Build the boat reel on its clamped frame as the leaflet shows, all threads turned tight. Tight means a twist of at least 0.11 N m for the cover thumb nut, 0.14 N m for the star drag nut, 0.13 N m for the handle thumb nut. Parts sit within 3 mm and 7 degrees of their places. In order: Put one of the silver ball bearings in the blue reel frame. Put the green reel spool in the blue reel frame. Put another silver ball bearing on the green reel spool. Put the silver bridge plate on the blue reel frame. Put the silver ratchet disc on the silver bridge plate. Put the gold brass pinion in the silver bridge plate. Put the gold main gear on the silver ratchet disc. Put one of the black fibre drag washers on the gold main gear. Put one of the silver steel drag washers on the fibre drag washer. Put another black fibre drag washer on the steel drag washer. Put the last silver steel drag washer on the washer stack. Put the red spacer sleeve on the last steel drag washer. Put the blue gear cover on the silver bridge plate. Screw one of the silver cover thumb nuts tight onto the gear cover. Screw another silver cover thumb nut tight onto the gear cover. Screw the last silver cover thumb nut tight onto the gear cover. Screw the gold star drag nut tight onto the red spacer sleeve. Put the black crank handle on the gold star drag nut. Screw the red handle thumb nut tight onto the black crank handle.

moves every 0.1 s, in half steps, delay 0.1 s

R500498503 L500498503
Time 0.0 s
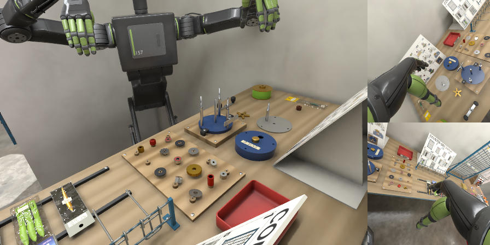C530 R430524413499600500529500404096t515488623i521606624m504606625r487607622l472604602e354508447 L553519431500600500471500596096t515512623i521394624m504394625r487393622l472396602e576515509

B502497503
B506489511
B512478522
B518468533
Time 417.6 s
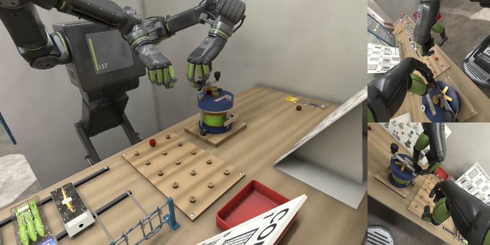C530 R479558409500600500572500431014t518527606i518567608m506543574r490540566l478539560e409483377 L509555410498600505581499559012t515466623i524439625m506439625r490457556l478458550e535506493

Lt500499500i500500501m500501500
Lt500502500i500498500m500498500
Lt500503500i500496500m500495500
Lt500505500i500495499m500494500r500501502l500501501
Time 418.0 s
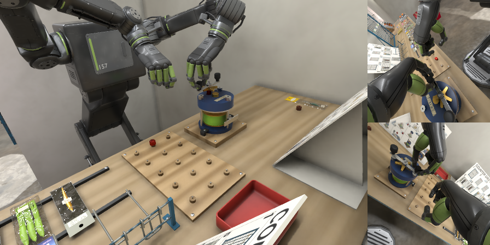C530 R479558409500600500572500431014t518527606i518567608m506543574r490540566l478539560e409483377 L509555410498600505581499558016t515469624i524437626m506438625r490457556l478458550e535506493

Lt500505500m500495500r500503503l501502505
Lm500498500r500502506l500501504
Lr500501504l501502504
L497488500l501501504e496488498
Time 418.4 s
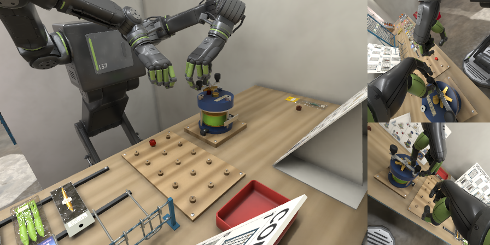C530 R479558409500600500572500431014t518527606i518567608m506543574r490540566l478539560e409483377 L509555410498600505581499559026t514474624i524433625m506433625r490460560l478460555e535506493

L497472500r500500502l501501504
L497462500r500500502
L496460501r500500502
L497468500r500500502l500500501
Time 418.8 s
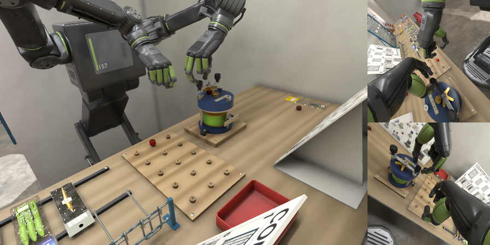C530 R479558409500600500572500431014t518527606i518567608m506543574r490540566l478539560e409483377 L509550410498600505581499558026t514474624i524433625m506433625r490460563l479461559e534503493

Lr500500502
L498496501r500500502
hold
hold
hold
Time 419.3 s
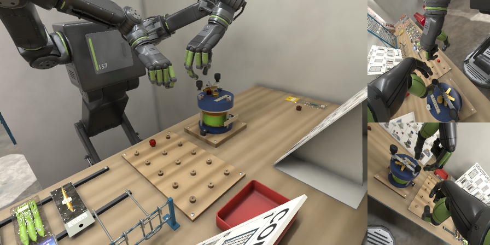C530 R479558409500600500572500431014t518527606i518567608m506543574r490540566l478539560e409483377 L509547410498600505581499558026t514474624i524433625m506433625r490460566l479461559e534502492

R489492481500494500500 Li500499500m500499500
R479486464500488500500
R482488471500490500500 Le505516496
Le509532496
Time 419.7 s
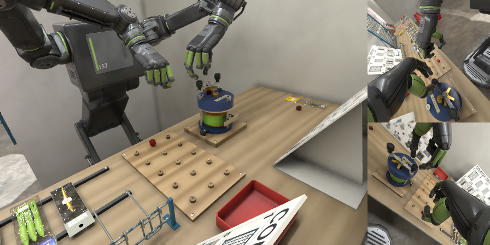C530 R477557404500600500576500435014t518527606i518567608m506543574r490540566l478539560e404484374 L509547410498600505581499558027t514474624i524432625m506432625r490460566l479461559e534502493

Le512544496
Le511548492
Le509546491
Le506544488
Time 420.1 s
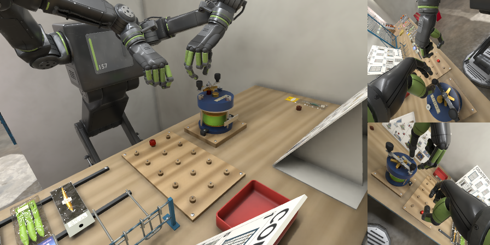C530 R477557404500600500577500436014t518527606i518567608m506543574r490540566l478539560e402484373 L509547410498600505581499558027t514474624i524432625m506432625r490460566l479461559e536510492

Le505546486
Le503546488
R495498496500498500500 L494500499500498500500e501544484
R482488469500488500500 L481498491499484498500e500526490
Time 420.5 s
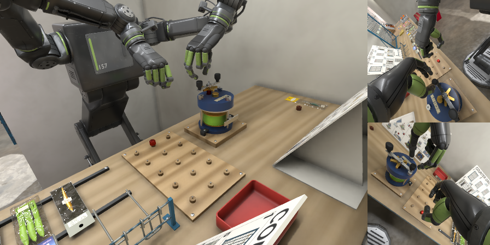C530 R477557404500600500577500436014t518527606i518567608m506543574r490540566l478539560e402484373 L509547410498600505581499558027t514474624i524432625m506432625r490460566l479461559e537520489

R465476434502476499500 L460498482499466498500e500502500
R452470414502468499500 L437496471499446498500
R450472410500466500500 L423498465499432498500
R453470411500468500500e394538476 L420506464496426498500
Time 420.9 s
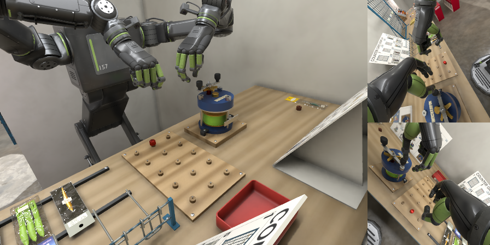C530 R469552390500600500587500451014t518527606i518567608m506543574r490540566l478539560e385489366 L500547405498600505559498580027t514474624i524432625m506432625r490460566l479461559e537522489

R456472416500468500500e406538487 L425518465496426498500
R459472416500468500500 L433530469497424500500
R460474421500470500500 L442542475497424500500
R467476435499476498500 L449552478497422500500
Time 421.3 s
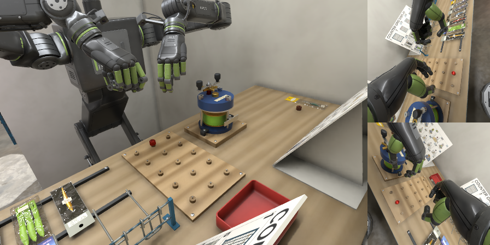C530 R460547371500600501596500473014t518527606i518567608m506543574r490540566l478539560e364498362 L484553398498600502508498600027t514474624i524432625m506432625r490460566l479461559e534514483

R476482453497482500500 L453560480499420498500
R486490478498488501500 L460566482499422498500
L462574485499422498500
L463576487499424498500e429526403
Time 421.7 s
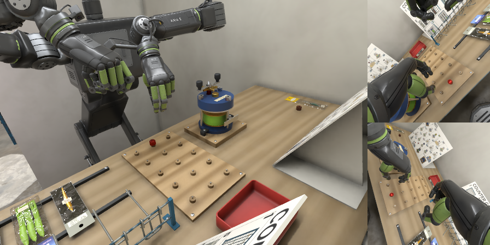C530 R455544362500600501599500485014t518527606i518567608m506543574r490540566l478539560e357503362 L475567393498600501451499587027t514474624i524432625m506432625r490460566l479461559e526513465

L463574487499428498500e419522408
L470560490500440497500e432526431
L480542492500456497500e448528452
L489524498499476498500
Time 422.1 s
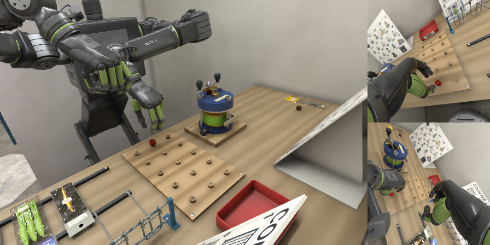C530 R455544362500600500599500485014t518527606i518567608m506543574r490540566l478539560e357503362 L468582390500600500416500554027t514474624i524432625m506432625r490460566l479461559e511519446

R502498503
hold
hold
hold
